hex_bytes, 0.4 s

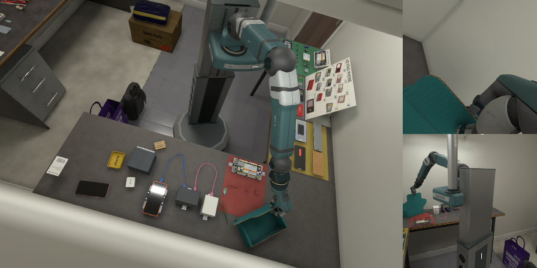R 430 843 74, -8 97 -22, 38 -17 -91, 1, tips 15 37 125, 21 53 126, 4 53 126. Base. Camera 1102, 12 89 43, 99 -14 0

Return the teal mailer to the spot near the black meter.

7F28107A0800800800FEB8138CF79B7F676C7C57FF7D87D5800800800
